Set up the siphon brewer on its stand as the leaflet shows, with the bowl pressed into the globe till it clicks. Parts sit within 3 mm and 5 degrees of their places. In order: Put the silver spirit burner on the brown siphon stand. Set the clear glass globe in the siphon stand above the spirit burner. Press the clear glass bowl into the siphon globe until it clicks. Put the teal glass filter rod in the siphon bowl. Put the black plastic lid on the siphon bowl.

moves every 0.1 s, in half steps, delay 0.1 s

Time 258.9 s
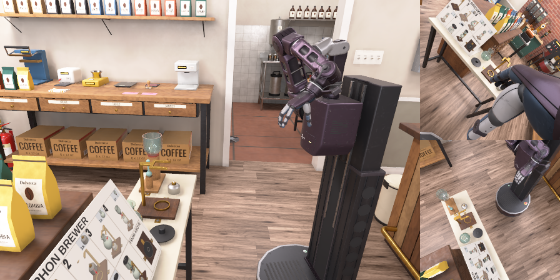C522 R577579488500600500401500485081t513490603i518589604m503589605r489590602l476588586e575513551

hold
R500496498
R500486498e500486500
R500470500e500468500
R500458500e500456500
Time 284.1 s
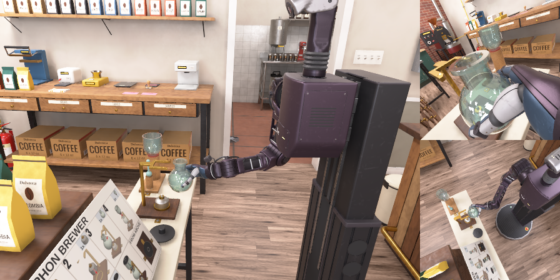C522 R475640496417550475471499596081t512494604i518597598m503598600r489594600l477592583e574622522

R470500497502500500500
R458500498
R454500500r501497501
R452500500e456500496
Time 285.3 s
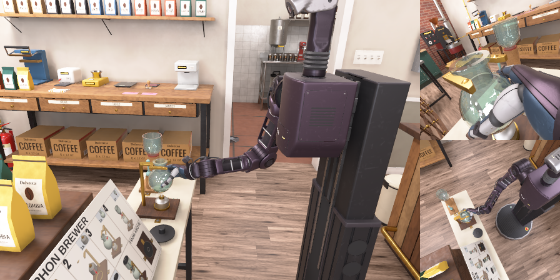C522 R455641497417550475471499596081t512494604i518596599m503598600r489594600l477592583e557623517

R500504498
hold
hold
Rt500508502i499498501m500496501r501498501
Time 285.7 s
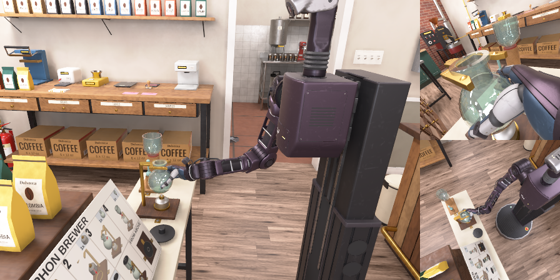C522 R455642497417550475471499596081t512493604i518597599m503598600r489594600l477592583e557623517

Rt499500500i500500501m499500500r499500500l500501500
Rt500498499i500502498m500502498r500502499l500502498
Rt499497498i500504497m500504497r500504497l500504497
Rt500490496i500509493m501510493r501510492l499513488
R504498498t499481489i500510494m500510493r501514490l498511489
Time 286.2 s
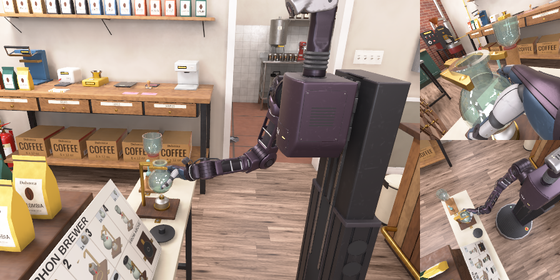C522 R455642497417550475471499596081t512490602i518600596m503602598r489598598l476595580e557623517

R518496503t500483489i500507495
R534492510t499489491r500506495l499504495
R553488519t501495495i500502499m500501499e544492534
R563486529498500502500e556484545
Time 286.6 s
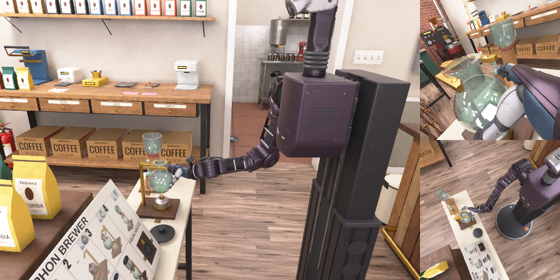C522 R458642498417550475471499596081t511471591i518609590m503610591r490610589l475604571e560623519

R546482550498500508500e550478552
R517480569495500516500e535472556
R492480586493500520500e523470553
R481478595493498522500e525480529
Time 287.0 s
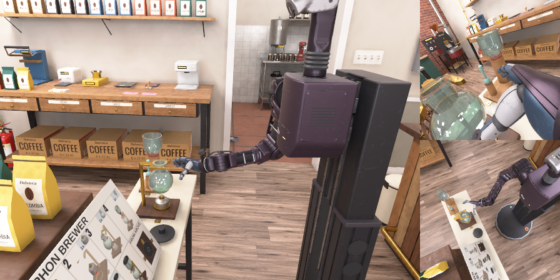C522 R467637510414543474471499596081t512469589i518610590m503611591r489611588l474606569e570618529

R477478597493498522500e528498501
R477476597493500522500e523510481
R477476597493500522500e509516470
R477478599493500524500e496518468
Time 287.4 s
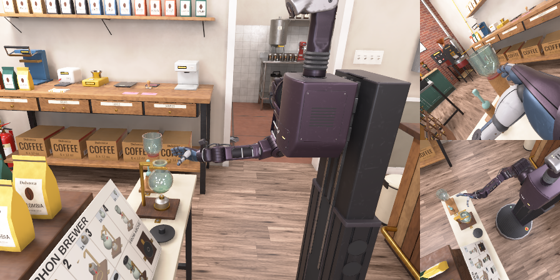C522 R462632531409528471469500595081t512469589i518610590m503611591r489611588l474606569e575617532

R477480599493502524500e479516471
R477480597493502522500e467510484
R478478591493502522500
R480480585493500520500
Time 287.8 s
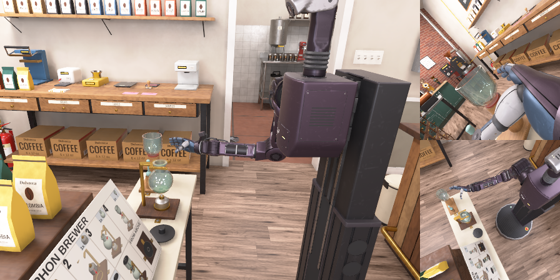C522 R457627552405511469469500595081t512469589i518610590m503611591r489611588l474606569e572619528

R485486565493500516500
R490488542498502510500
R493492520
hold
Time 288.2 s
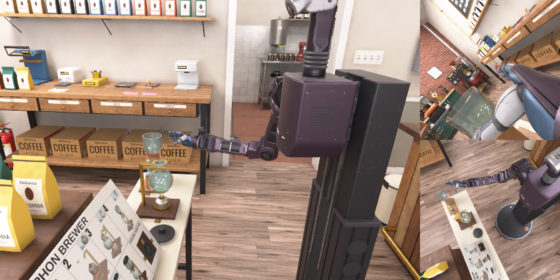C522 R454624564405501469469500595081t512469589i518610590m503611591r489611588l474606569e564619528

R500500498500500500500
hold
hold
R488500495
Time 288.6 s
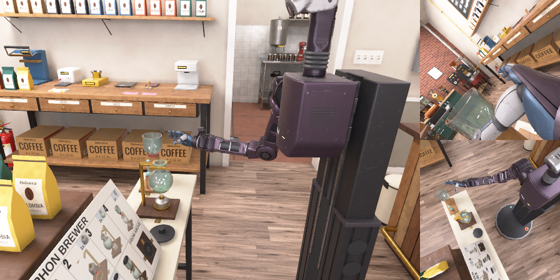C522 R454624564405500469469500595081t512469589i518610590m503611591r489611588l474606569e563619528

R474500491
R457500486
R447500481
R443498479
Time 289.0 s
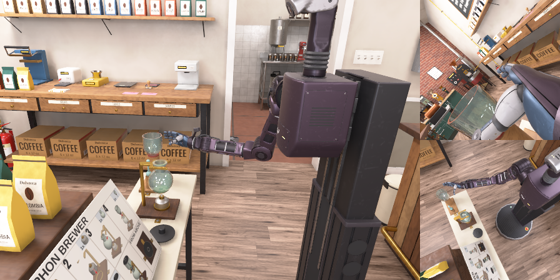C522 R448624562405500469469500595081t512469589i518610590m503611591r489611588l474606569e558619527

R445498479
R457498484
R471498487
R484498493
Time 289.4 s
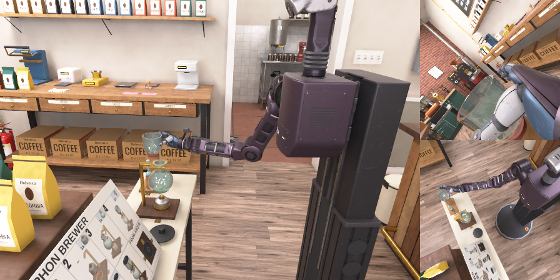C522 R437624559405500469469500595081t512469589i518610590m503611591r489611588l474606569e547618524

hold
hold
Rt500503503i500493505m500495504r500495504l501496505
Rt500504504
Ri500493505m500495504r500495504l501496505
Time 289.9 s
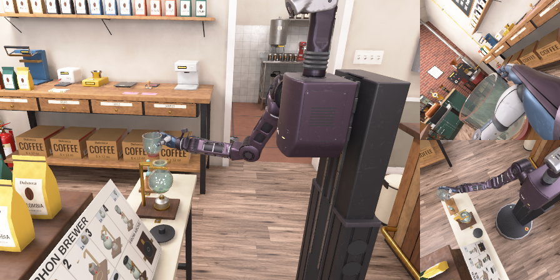C522 R436624559405500469469500595081t512470590i518609591m503609592r490610589l474605570e545618523

Rt500503502i500495504m500495504r500495504l501496504
Ri500495504m500495504r500495504l501496504
Rt500502502i500495504m500495504r500495504l501496504
Rt500503503i500494504m500495504r500495503l501496503
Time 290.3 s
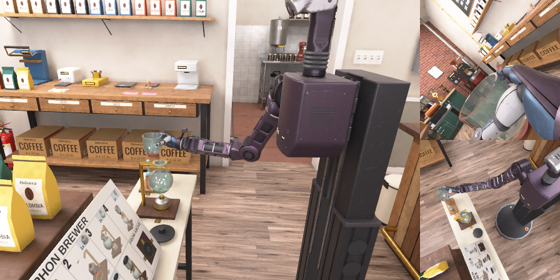C522 R436624559405500469469500595081t512474594i518600598m503602598r490603594l476599577e545618523

Rt500503502i500493504m500494503r500494503l500496504
Rt500504502i500492504m500494503r500495503l500496504
Rt500505502i500492503m500494503r500496503l500495504
Rt500505503i500498501m500495503r500496503
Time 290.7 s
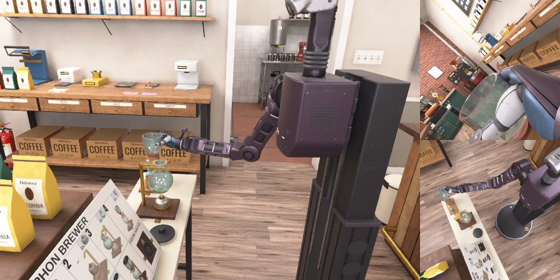C522 R436624559405500469469500595081t513478597i518593603m503595602r490596598l476594581e545618523

Rt500504502m500495502r500495503l500493504
Rt500504502m500495501r500494502l500495503
Rt500504503m500495501r500494501l500496503
Rt500504503m500494501r500495500l500501499
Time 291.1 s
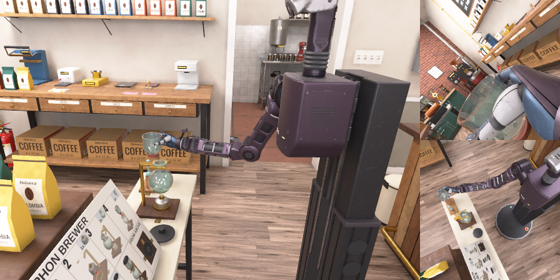C522 R436624559405501469469500595081t512484600i518591603m503589605r490590602l477585587e545618523

Rt500505503m500495500r500496500
Ri500498501m500500499r499500500l499505497
Rt500522504i499489503m500495500r500497501l499505497
Rt501541503i499478505m500488501r500494501l500503498
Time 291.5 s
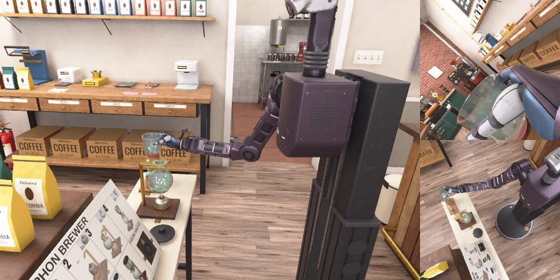C522 R436624559405501469469500595081t512486602i518591604m503587605r489587602l477586586e545618523

Rt502554497i499471504m500482501r501491502
Rr501490502l500499501
Rt502557496i499469503m501479499
Rr501492501
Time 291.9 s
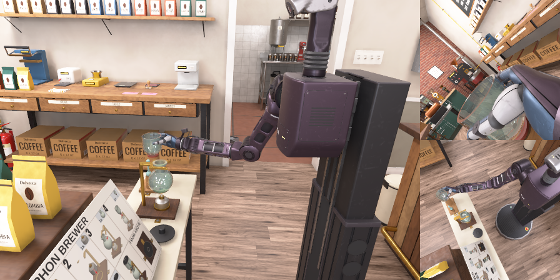C522 R436624559405500469469500595081t513490603i517587605m503586605r490586603l476589585e545618523

hold
hold
R500482498
R500462498
R502434500
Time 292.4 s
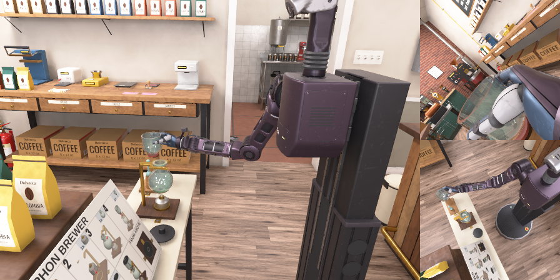C522 R436622559405501469469500595081t512490603i517587605m503586605r490586602l476588585e546618524

R502414498
R502400498
R502396494
R505398484500496502500t502556497i500471503r500491501l500499501
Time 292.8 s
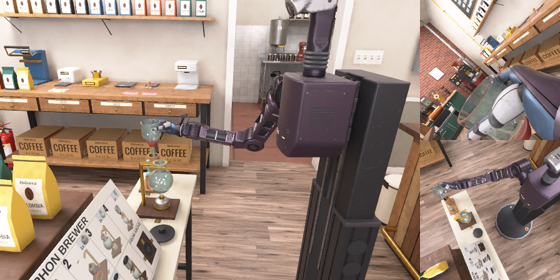C522 R436604559405501470470500595081t512490603i517587605m503586605r490586602l476588585e550612536

R510410468500492502500e511454557
R517428445500486502500e518462545
R526448423500480502500l500498501e521474531
R530458411498478502500e521484519
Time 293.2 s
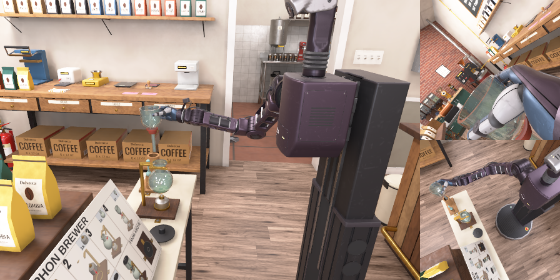C522 R439588551407500463463500593081t512490603i518587605m503586605r489586602l476587586e553603547

R531462405498476502500e517486517
R529462407500476504500r501490501l500501499e511486515
R529462407500476504500e505488512
R529464407498476504500e502488510
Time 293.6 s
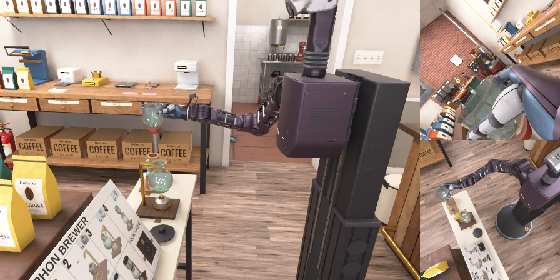C522 R445580531414498449448501586081t512490603i518587605m503586605r489586602l476586587e556600551

R529464407498476502500i499472503l500502499
R531462405500476502500
R528464409500476504500
R526474419500478504500
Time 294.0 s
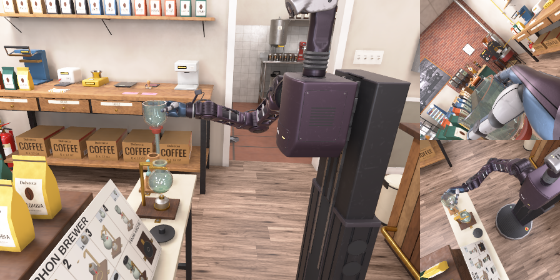C522 R451573512424496435435501576081t512490603i518587605m503586605r489586602l476588585e555598552

R519486435500482502500e488498499
R512504459e496504496
R507518478500494500500e506512492
R504516490e510510494
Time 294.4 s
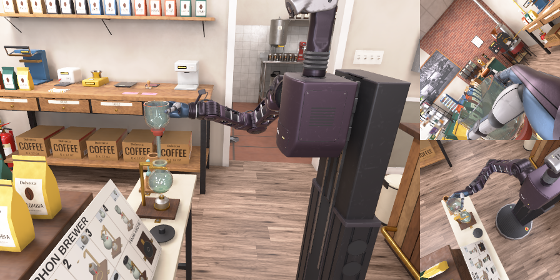C522 R455571500431495428428500569081t512490603i518587605m503586605r489586602l476588585e552599551

Rt501555497m501479499r501489502e504502498
R500500498
hold
R500502498
R502512498500500502500
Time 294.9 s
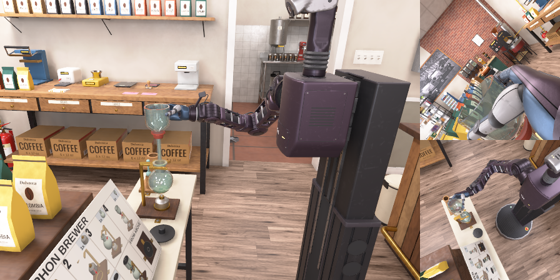C522 R455573500432495427427500568081t512490603i518587605m503586605r490586602l476588585e553600550

R502526500
R500550500e525528479
R500570498e532536469
R502578496e534540462
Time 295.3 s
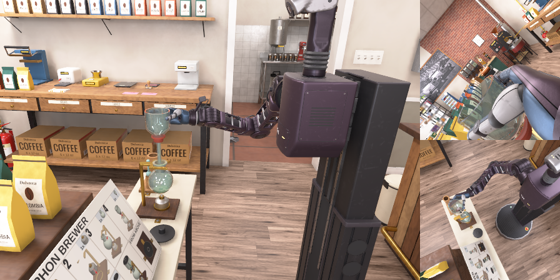C522 R455579500432495427427500568081t512490603i518587605m503586605r490586602l476588585e556604548

R502578496e532540459
R500568498e526532463
R500554498e520524469
R500538498e513518477
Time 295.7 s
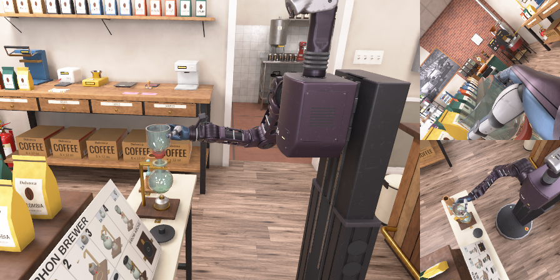C522 R455595500432494427427500568081t512490603i518587605m503586605r490586602l476588585e563612539

R502530498e511514483
R500522498e507510486
R500518498e505506488
R500514498e504504492
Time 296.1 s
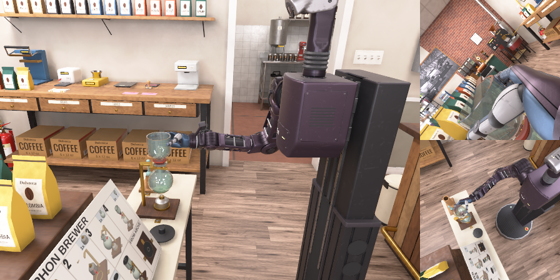C522 R455602500432494427427500568081t512490603i518587605m503586605r490586602l476588585e565615535

R500510498t501554498i500473503m500478499e504504494
R500510498e502504496
Re502504496
R500504498
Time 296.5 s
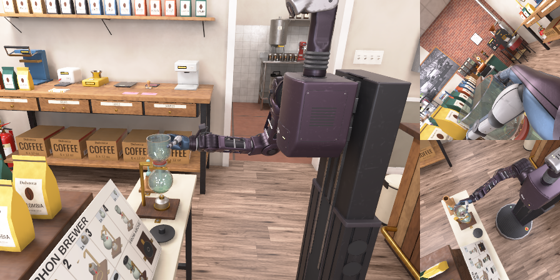C522 R455604500432494427427499568081t513490603i518587605m503586605r490586602l476588585e565616534

R500498498
R500492498
R500488498
hold
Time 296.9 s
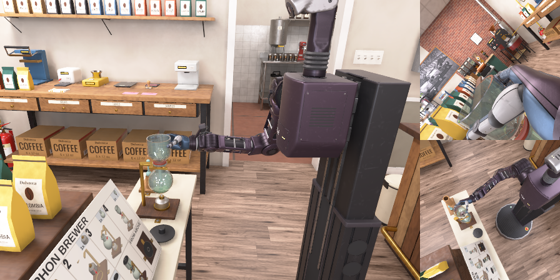C522 R455603500432495427427500568081t512490603i518587605m503586605r490586603l476588585e565616534

hold
hold
R500500498498500502500
R500506498
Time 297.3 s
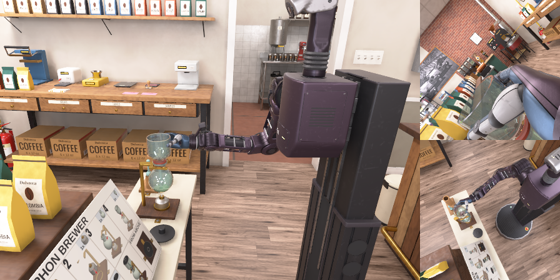C522 R455602500432494427427500568081t512490603i518587605m502586605r489586602l476588585e565615535

R500506498
Rt500540502i499481503m501483500r501492501
Rt499513503i500494502m500494501r500497501
Rt500499500i500501500m500501500r500501500l500501499
R500498498t500497498i500502499m500503500r500503500l500503498
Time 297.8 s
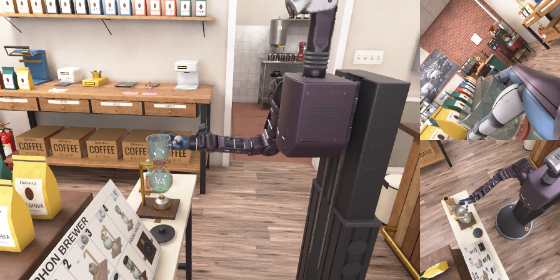C522 R455603500432493427427500568081t512489603i517588605m503586605r489586602l476588585e565616533

Rt500495497i500503498m500505498r500505499l500505496
Rt500489494i500517489m500517490r500514493l498514488
R502500500t501482486i501524481m501519488r500520487
R513500513t500486489i500517486m501513491l499508492
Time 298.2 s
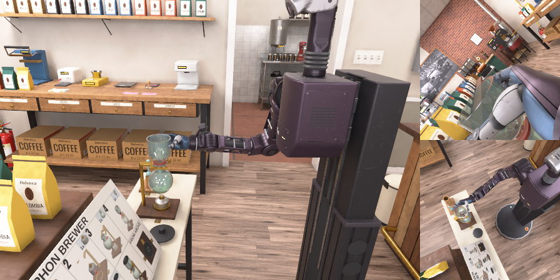C522 R455603500432493427427500568081t512479598i517599599m502598600r489597598l475599577e565616533

R527500527t501494494m501509494r500509492l499504495
R538500542504500498500t500499498i500501500r500504496
R542502550508500494500t500501500m500501499r500500499l500501499
R528506545515498487500t500504502i500497503m500497501r500499501
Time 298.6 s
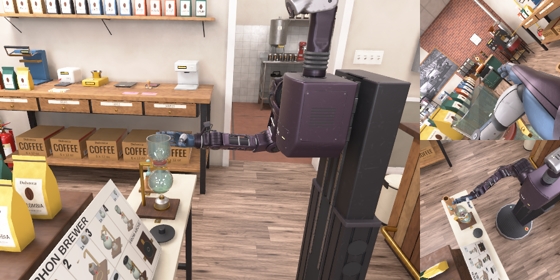C522 R461603507432496427427499568081t513469589i518611589m504610592r489610588l474604571e571614537

R508510534523498481500t500502502i500496504m500497502r500497503l501499501e498426580
R493512526527496477500t500506504i500496502m500498501r500498502e474414585
R485512519529496475500t500515509i500492504m500495502r500497502l501498502e460410576
R483512515531496473500t500502502i500499501m500500501e453410566
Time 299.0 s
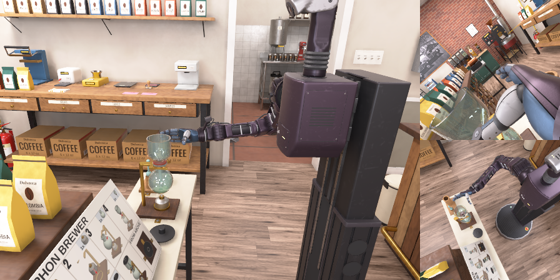C522 R463606514433513427426499567081t512472592i518607592m504607593r489608590l475603572e572600552

R483510513531496473500t500506503i500495503m500498501r500497502l501498502
R481512513531496473500t500493496i500500501m500499502
R481512515531496473500t500497499i500501500m500499501r500497503l501498503
R481512517531496475500t500510505i500495502m500496501
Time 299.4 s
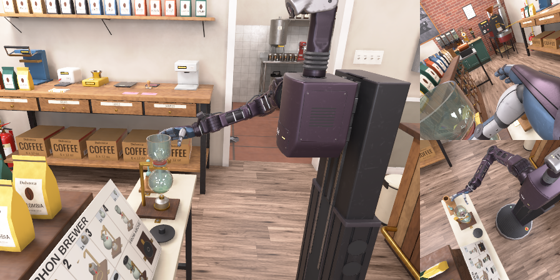C522 R459610518442544431423499564081t512477595i518603595m504605595r489604593l476601575e562582563

R481512519533494476500t500501501i500497503m500496503r500497503l501497503
R479512517533492478500t500501501i500500501m500500501l500498502
R477512517533490478500t500505502i500497501m500498501r500497502l500497502
R473514515531488479500t500498500i500497502m500497503
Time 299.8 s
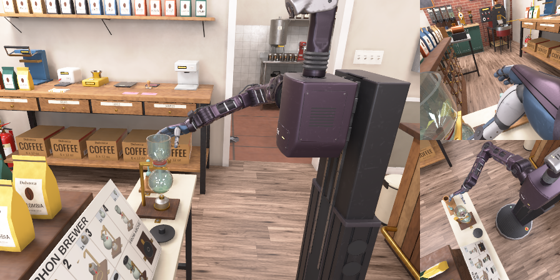C522 R455613522454567442420497560081t512480598i518601597m504602597r489601596l476598578e552571566

R471516515531486481500t500501501m500499501r500497502l500498502
R471516515533484482500t501514505i500492504m500496502
R469514515533484484500t500500501i500497502m500496503r500497502l500497503
R469514515533482486500t500503501i500498501m500498501
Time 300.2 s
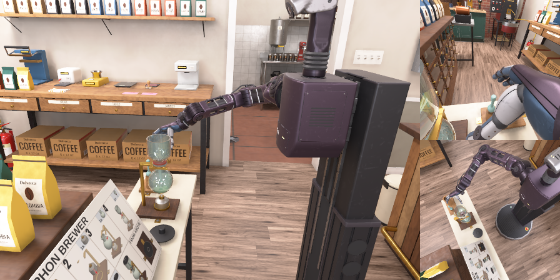C522 R450617526470584456414496551081t513489602i517594601m504598600r489598598l476595580e545572564

R467516514533480486500t500512502i500493502m500496501r500497502l500497502
R467516514531478487500t500499500i500500501m500499501
R467516516531478487500t500507501i500496501m500497501r500496502l500497502
R467516516531478487500t500493498i500501500m500498502l500498501
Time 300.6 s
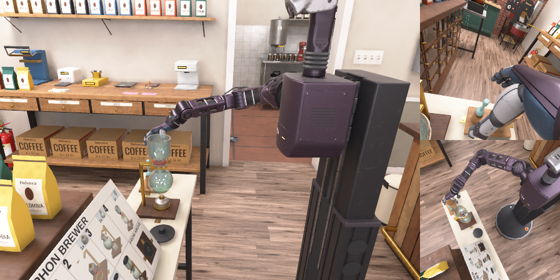C522 R443621530484595472407496537081t512491603i517592602m504595602r489595600l476592583e536574560

R465516514531478489500t500505501i500497501m500498500r500497501l500497502
R467516512529478489500t501520503i500490503m500495501r500498501
R471514513527480489500t500498500i500499501m500497502r500498501
R477510511522484491500i500502500
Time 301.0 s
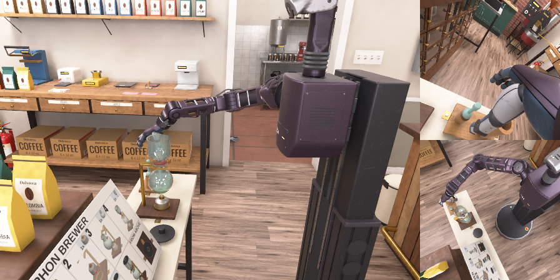C522 R436625535496599491402498521073t513502605i517585604m504591603r489591602l476589585e527576554

R486506507516490495500t500492499i500502500m500503500
R494502502508494498500t500495499i500501500m500499501l500499501
hold
Rl500500501
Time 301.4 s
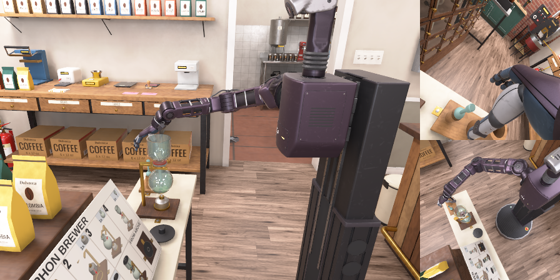C522 R434627536500600500401500514081t512490603i517589604m504591604r489590602l476588585e522576551

hold
hold
Ri501500500r500499500
Rr500483501l500496502
Ri502500500m501500500r501456490l502472504
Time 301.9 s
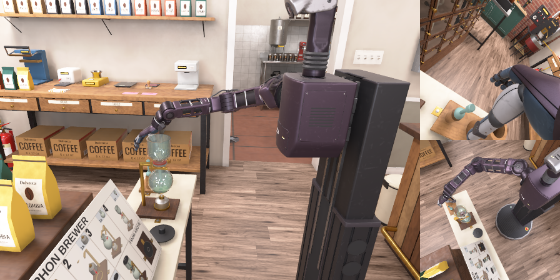C522 R434627536500600500401500514081t512489603i518589604m504590605r490589602l477586587e522576551

Rr502448464l505450487
Rm501500500r502465457l505455464
Rm501500500r501489470l501479463
Rl502497479
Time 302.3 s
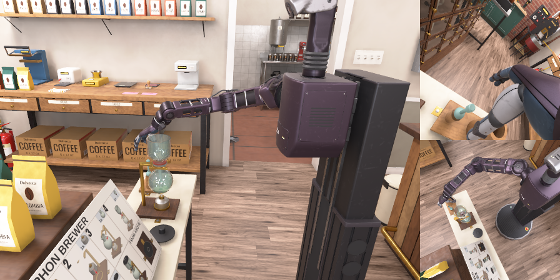C522 R434627536500600500401500514081t512489603i520589604m505590605r491533564l481532564e522576551

Rr500500495
Rr500500496l500500496
R502502498t500510501i500493501m500494500
R502514500t500517501i500484501m500488500
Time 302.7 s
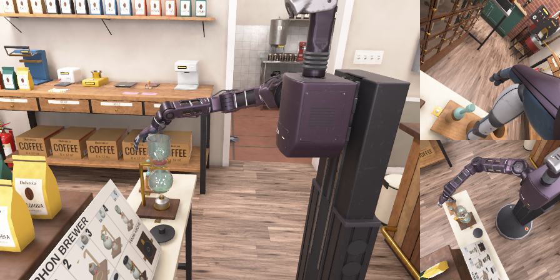C522 R434627536500600500401500514081t513489603i520589604m505589605r491533556l482532551e522576551

R502528498t500515501i500485501m500488500
R502546498t500513500i500488500m500488500
R500554498t500513500i500488500m500488500
R502550498i500490500m500488500
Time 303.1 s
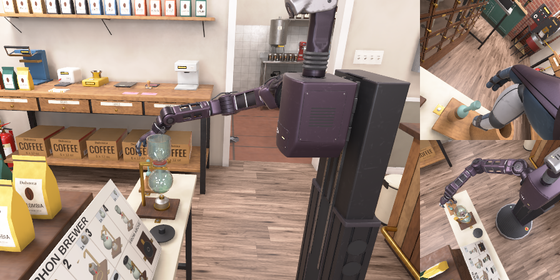C522 R434634536500600500401500514051t513509605i520570605m505574605r491533556l482532550e522578549

R502534498502502500500t500504500i500495500m500490500
R502518498t500503500i500497500m500495500
Rt500501500m500499500
R502500498t500506499i500495499m500498499r500501499l501501499
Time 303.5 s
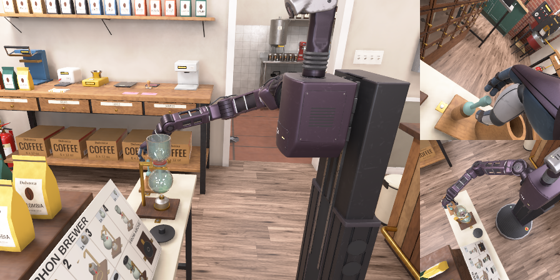C522 R434641536500600500401500515034t513516605i520562605m505563605r491533556l482532550e521582547

Rt500501500i500499500m500499500r500501500l501500500
Rt500505499i500497499m500496499r500500499l500500499
Rt500503500i500496500m500496500r500500501l500500501
Rm500496500
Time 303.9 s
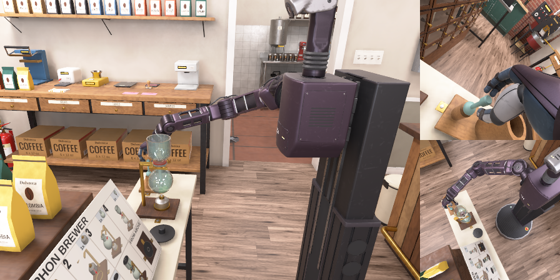C522 R434641536500600500401500515026t513520604i520559605m505560604r492534555l482533549e521582547

Rt500502501i500497501m500497501
Rt500503501i500497501m500496501
Rt500504500i500496500m500496500
Rt500505500i500494500m500495500
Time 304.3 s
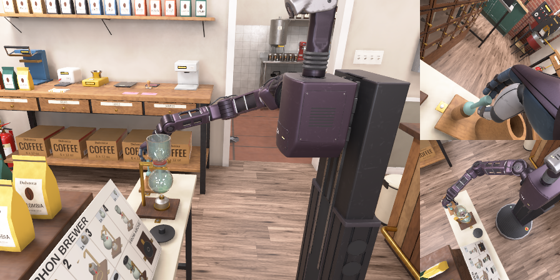C522 R434641536500600500401500515019t513523605i520554606m505555605r492534556l482533550e521582547

Rt500505500i500494500m500495500
Rt500505500i500494500m500495500
Rt500500499i500499500m500495500
Rt500503499i500497499m500499499
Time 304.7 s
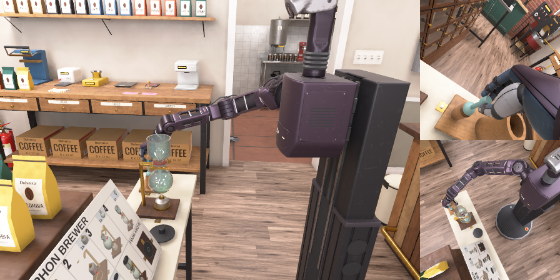C522 R434641536500600500401500515011t513526605i520549606m505550606r492534556l482533550e521582547

Rt501509497i499495498m500498498r500500499l500500499
Rt501513497i499494498m500497498r500500497l500500498
Rt501511497l501500498
Rr500500498l501500498
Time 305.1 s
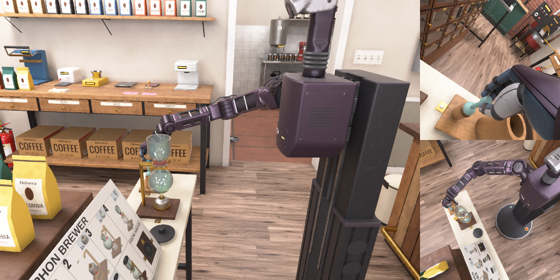C522 R434641536500600500401500515009t512528605i520549606m505550605r492534554l482533549e521582547

Ri499494498m500496498r500500498l501500498
R502496498t501510497r500500498
Rr500500498l500500498
Rr500500498l500500498
